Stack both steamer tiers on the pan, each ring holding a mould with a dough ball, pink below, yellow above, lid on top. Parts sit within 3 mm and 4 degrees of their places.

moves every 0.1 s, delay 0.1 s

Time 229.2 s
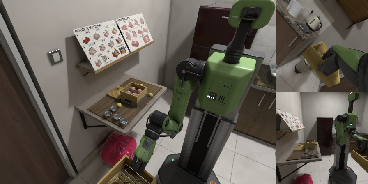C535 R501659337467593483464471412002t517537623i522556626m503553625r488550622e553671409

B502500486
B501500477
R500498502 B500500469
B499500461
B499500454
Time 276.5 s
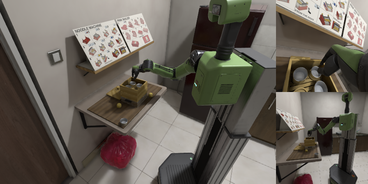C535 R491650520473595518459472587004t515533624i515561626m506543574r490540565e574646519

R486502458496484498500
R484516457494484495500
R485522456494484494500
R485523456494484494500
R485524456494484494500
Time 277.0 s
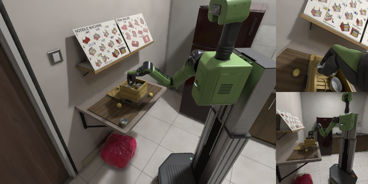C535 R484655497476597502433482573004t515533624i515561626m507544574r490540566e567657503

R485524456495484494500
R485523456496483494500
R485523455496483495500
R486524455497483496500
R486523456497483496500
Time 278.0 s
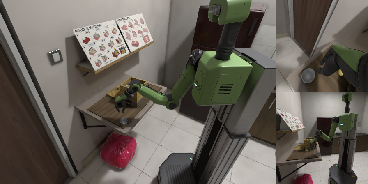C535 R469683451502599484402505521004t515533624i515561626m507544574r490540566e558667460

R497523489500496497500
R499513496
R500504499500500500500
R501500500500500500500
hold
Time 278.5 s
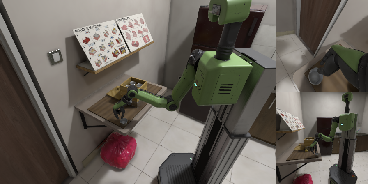C535 R467691446506599485401508514004t515533624i515561626m507544574r490540566e557667455

hold
hold
R500509500t500498500i500501500
R500517500
R500519500
R500515501
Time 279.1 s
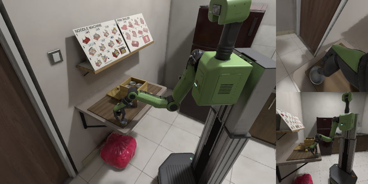C535 R468696446507599485401509514006t515532624i515561626m507544574r490540566e558668455

R500509501
R500503500
hold
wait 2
Rt500505500i501494500
hold
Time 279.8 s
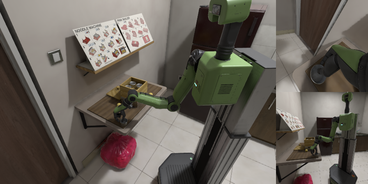C535 R468699446506599485401509514006t515532624i515561626m507544574r490540566e559668455

Ri501494500
Rt500504500i501494500
Rt499504500i500495499
hold
Rt500503499i501494498
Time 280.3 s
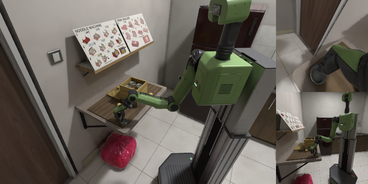C535 R468699446506599485401509514000t515537625i517552626m507544574r490540566e559668455

Rt502513495i502489496m500500498r500500498
Rt503522491i504482492m500500497r500500497
Rt503525489i504480491m500500497
Rm500500497r500500497
R500495500t503523490m500500497r500500497
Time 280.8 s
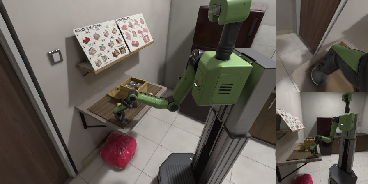C535 R468699446506599485401509514000t515538624i517550625m507544571r490540563e559668455

R500486500500500501500i504479490m500500497
R500479500500500502500t504522491m500500497r500500497
R501477500500500503500
R501482500m500500497r500501497
hold
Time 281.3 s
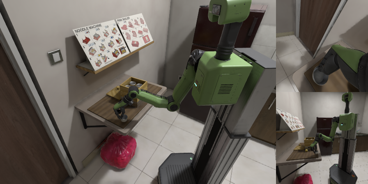C535 R468690447503599485401505514000t514539624i517550625m507544567r490541559e559668455

R499498499m500500497r500501498
hold
R500499500
Rt505522490m500501499r500501499
hold
hold
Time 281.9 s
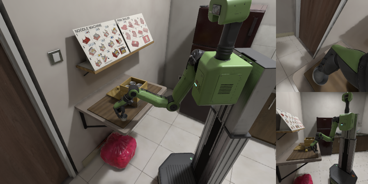C535 R468689446503599485401505514000t514539624i517550625m507544563r490542556e558667455

R500498500
R500492500e501492500
R500484500e501483500
R500477500e500478500
R501473499e499478500
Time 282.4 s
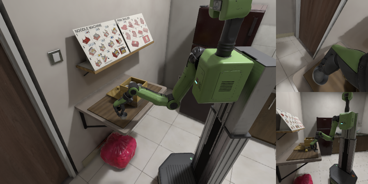C535 R468684447503599485401505514000t514539623i517550625m507545563r490543556e558664455

R500475500e499479500
R500479500t506522491e500480500
R500481500e501480500
R500480499e500479500
R500482499e501480500
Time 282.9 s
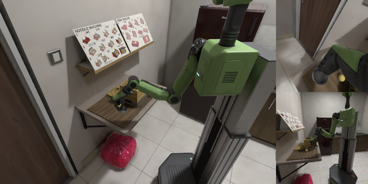C535 R468672447503599485401505514000t515539624i517550625m507545563r490543556e558652455

R500489500e502484500
hold
R500500500
Ri504480491
hold
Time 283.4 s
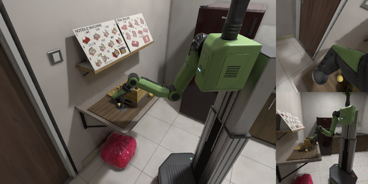C535 R468668446503599485401506514000t515538624i517550625m507545563r490543556e558646455

hold
R503496507500503500500
R506493516499508500500
R510490527499512499500
R513488534499516499500
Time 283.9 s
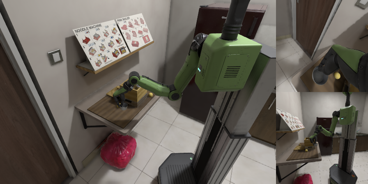C535 R469666451502599484403506522000t515539624i517550625m507545563r490543556e559646457

R514486538499518499500
R515485539500518500500
R515485540501518501500
R515485540501519501500t507523490i504480491
R515485540501519501500
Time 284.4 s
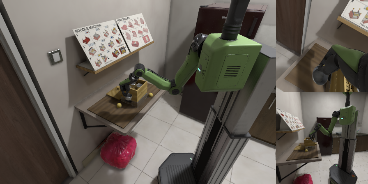C535 R477658472496599483415505553000t515539624i517550625m507545563r490543556e563646473

R516485540502518501500
R516485539503518502500
R515485539503518503500
R515488539503518502500
R515493538503518502500
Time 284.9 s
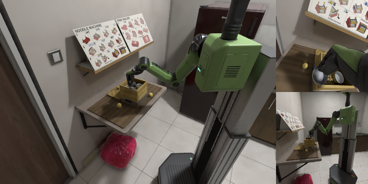C535 R485650493487599490439500579000t515539624i517550625m507545563r490543556e568642492

R513505536502517500500
R511518531500516498500
R507523520499511497500
R503522509498505496500
R501514502
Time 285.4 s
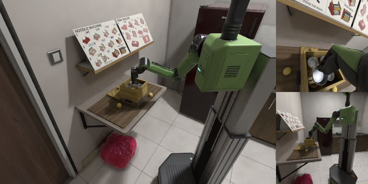C535 R491657509487599495462500592000t515539624i517550625m507545563r490543556e574637503

hold
R501500500500500500500
hold
hold
hold
hold
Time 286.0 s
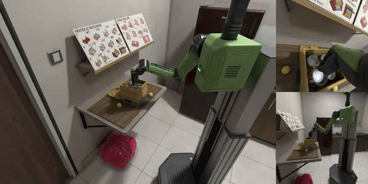C535 R491660509488599494462501593000t515539624i517550625m507545563r490543556e574638503

hold
R500499499
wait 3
R500507500499502500500
R501515501497504500500
R501519501497503500500
R501519501498502500500
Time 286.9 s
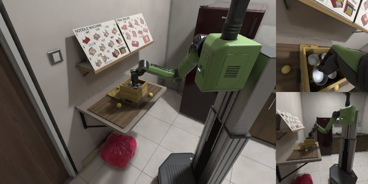C535 R491663509488599492465503594000t515539624i517550625m507545563r490543556e575638502

R501515501
R500511500499500500500
R499508500
R499507500
R499504500
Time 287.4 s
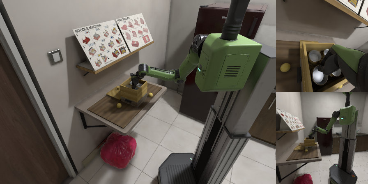C535 R491670509488599490466506594000t515539624i517550625m507545563r490543556e577640500

hold
hold
hold
hold
R500499500t504512496i502490496
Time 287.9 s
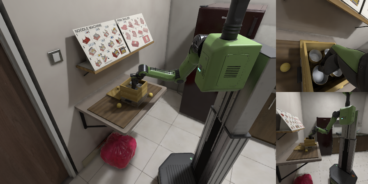C535 R491671509488599490466506594000t515539624i517550625m507545563r490543556e577640500

Rt499500500i500499500
R500498500t500498500i500501500
Rt500497500i499502500
Rt501497500i500504500
R500498499t501495500i499512500m500499503r500499502
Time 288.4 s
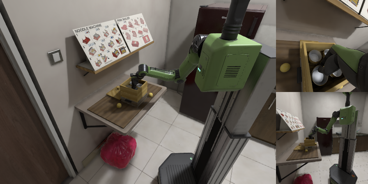C535 R491671510488599490466506594000t514535624i517550625m507545563r490543556e577640500

R500493499t501495500i498514500m500500506r500499505
R500487500501500500500t500498500i499509499m500500506r500499506
R500480500502500501500t500502500i500502500m500500504r500499506
R498476498502499501500i500499500r500499505
R492478495503493501500i500498500m499500502r500499504
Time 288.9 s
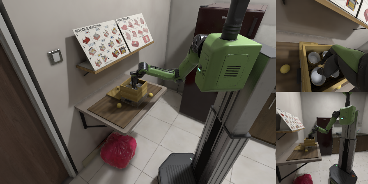C535 R491665509488599492466504594007t515531624i516562625m507544569r490541562e576639502

R486483491503487501500
R482488488504484501500m500500502
R480490487504483501500m500500502
R480492487504483501500m500500502
R480493487504483502500m500500502
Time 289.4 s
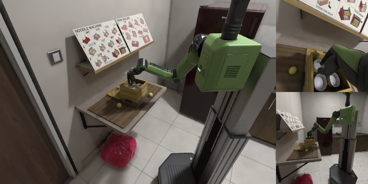C535 R483657505487599495446497584005t515533624i516561625m506544572r490540566e570639500

R480494487505484502500
R480494487505484501500
R480495486506484501500
R480497486506484502500
R479502486506484501500
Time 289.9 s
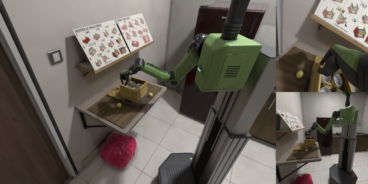C535 R472653498486599500423489563004t515533624i516560625m506544574r490540566e564640494

R479508486506484500500
R481523487505486498500
R483536489503489497500
R490545493500494495500
R496549498498499494500
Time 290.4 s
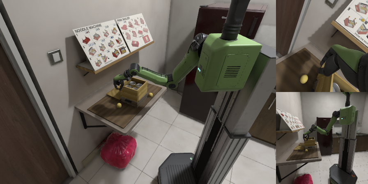C535 R461662492487599506409486539004t515533624i516560625m506544574r490540566e560642485

R499548500497501493500
R499544500497502494500
R499534500497502496500
R500523500498501498500
R501511500
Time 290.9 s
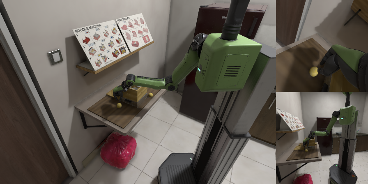C535 R461686491499600501408498539004t515533624i516560625m506544574r490540566e558642480

hold
hold
R500499501500500499500
hold
R499500500500500500500
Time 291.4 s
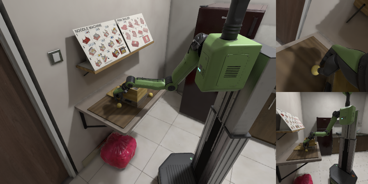C535 R461689491500600501408500539004t515533624i516560625m506544574r490540566e557642480

R500500500
hold
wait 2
Rt499491500i499509500
R500502500t499486500i499514500
R500509500t500487500
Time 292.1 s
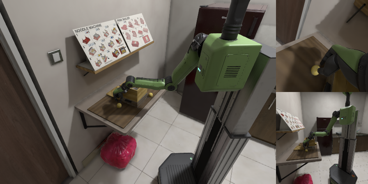C535 R461689491500600501408500540007t515531624i516562625m506544574r490540566e557642480

R500515500i500507500
R500516500500499500500
R500514500
R500508500500500500500
hold
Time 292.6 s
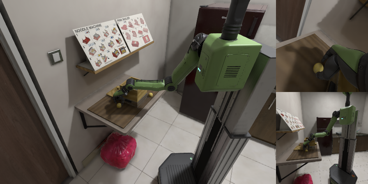C535 R461696491500600500408500539026t515519624i515575625m506544574r490540566e557643479

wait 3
Rt500506500i500495500
hold
Ri500495500
Rt500504500i500495500
Rt500504500i500495500
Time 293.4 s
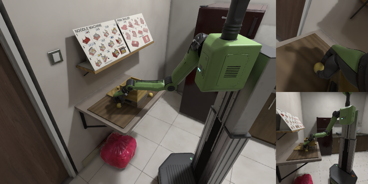C535 R461696491500600500408500539019t515524624i515570626m506544574r490540566e557643479

Rt500504500i500494500
Rt500502499i500496499
Rt500504499i500495498m500499497r500500497
Rt501507498i501493498m500500497
Rm500500497r500500497
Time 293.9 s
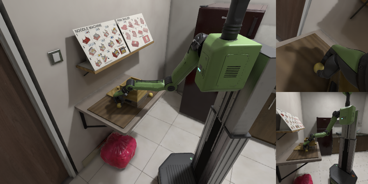C535 R461696491500600500408500539015t515525624i515566625m506544572r490540564e557643479

Rt500507499m500500497r500500497
Rm500500497
Rm500500497r500501498
hold
hold
R500491500
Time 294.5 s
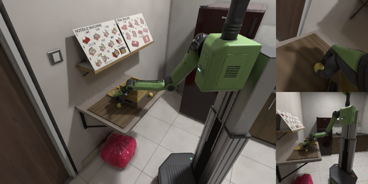C535 R461696491500600500408500539014t515527624i515566625m507544567r490541560e557643479

R500480500501500501500
R501468499502499503500
R501459499503499505500
R501451499503499506500
R501448499503499507500
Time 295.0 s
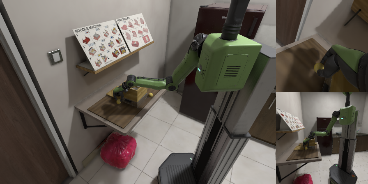C535 R461684491496600503408495538013t515527624i515566625m507544567r490541560e559643481

R501446499504498507500
R502447501504499507500
R506450507502503506500
R512456514500508504500
R516472521498513501500
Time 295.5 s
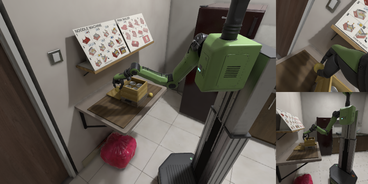C535 R462655493483598509409481537013t515527624i515566625m507544567r490541560e560641487

R518489525496516498500
R518501526496517496500
R518507525496517495500
R518509525496517495500
R517509525496518496500
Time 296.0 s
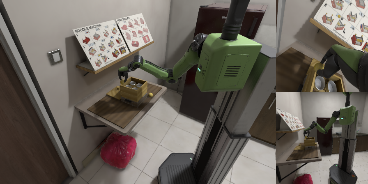C535 R472649505488599507423486562013t515527624i515565625m507544567r490541560e562637497

R517510524497518497500
R517510524497517497500
R517509524498518496500
R517508523498518497500t502505499i500495499
R516508522499517498500
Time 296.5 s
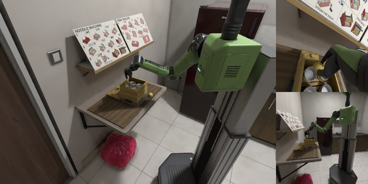C535 R481655518497600503448495585013t515527624i515565625m507544567r490541560e565634504

R515508520499516498500
R513506516500513498500
R509504511500509499500
R505502506500505499500
hold
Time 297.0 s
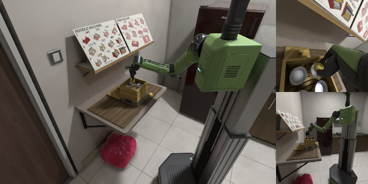C535 R488658527500600502472498596013t516527624i515566625m507544567r490541560e567632508

Rt499505499
hold
hold
R499506501
R499513501499501501500
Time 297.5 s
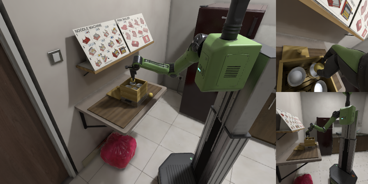C535 R489659528501600502473498596013t515527624i515566625m507544567r490541560e567631508

R499515500
R500513500499500501500
R500511500
R500509500499500500500
R500505500
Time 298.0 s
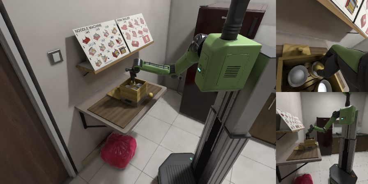C535 R488665528500600500474500597013t515527624i515566625m507544567r490541560e568633507

hold
R500500500
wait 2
R500499499t500503500i500497500
Rt501500500i500499500
Rt500498500i500501500
R500497500t500497500i500503500
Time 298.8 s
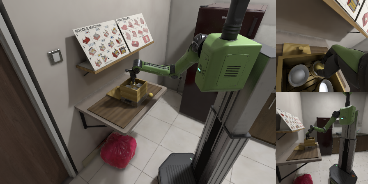C535 R488667528500600500474500597013t515527625i515566626m507544567r490541560e568633507

R500492500501500500500t500496500i500504500
R500487500t500496500i500505500m500500502r500500502
R504483499502500500500r500499504
R509482499504499501500m500501503r500499504
R519486498506497502500m500500505r500499503
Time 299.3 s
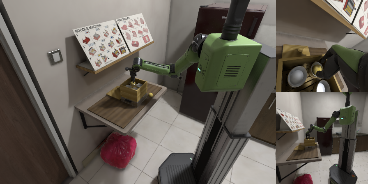C535 R489662528500600502474498597021t515522624i515572626m507544569r490541562e568632508

R528490498508495503500m500500502r500500502
R534491498509493503500m500500502
R535492497509492502500m500500502
R534492496509490500500
R532493497509489498500
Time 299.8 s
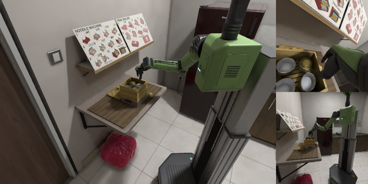C535 R504655528494599516464483592022t515521624i515572626m507544573r490540566e586626519

R530495497508488496500
R529498497508487495500
R528505497506487493500
R526514498503490492500
R521527499497497494500
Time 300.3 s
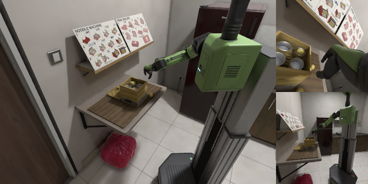C535 R521654527495595530443473577022t515521624i515572626m507544574r490540566e600605534

R515538500491504498500
R508542501489510501500
R503542501489512502500
R500543500489513503500
R499543501490512502500
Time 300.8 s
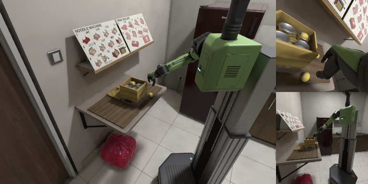C535 R528673527500599516448486585022t515521624i515572626m507544574r490540566e607612528

R500535501492509501500
R500524500495506501500
R500512500497503501500
hold
R500500500
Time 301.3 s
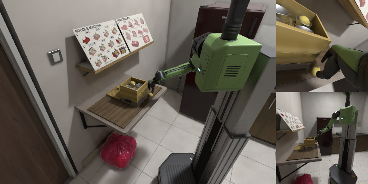C535 R528689527499600504462496592022t515521624i515572626m507544574r490540566e609624518

hold
hold
R500507501499500500500t500498500i500502500
R500515501498500499500
R500517501498500499500t500498500i500502500
R500514500498500499500
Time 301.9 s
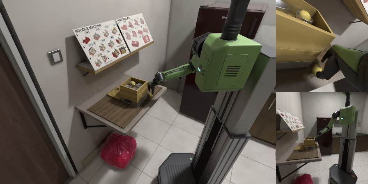C535 R528693527500600502462498593024t515520624i515574626m507544574r490540566e609626516

R501508500
hold
R500500500
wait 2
Rt500506500i500494500
hold
Ri500494500
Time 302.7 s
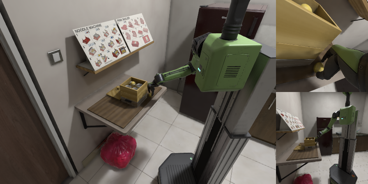C535 R528696527500600500462500593024t515520624i515574626m507544574r490540566e608628514

Rt500505500i500494500
Rt500504500i500494500
Rt500501500i500497500
Rt500504499i501494498m500500499r500500499
Rm500500497r500500497
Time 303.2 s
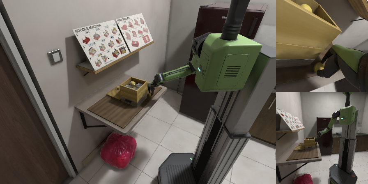C535 R528696527500600500462500593015t515525625i515567626m507544574r490540566e608628514

Rt501508498i501492498
Ri501494499m500500497r500500497
Rm500500497r500501497
Rt500506499m500500497
hold
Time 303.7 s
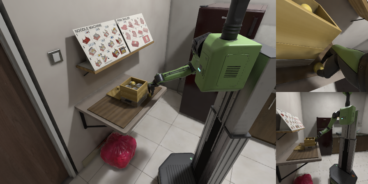C535 R528696527500600500462500593014t515526624i516566626m507544570r490541561e608628514

hold
R500491499501499501500
R500480499503498501500
R500467499506495500500
R500458499508491499500
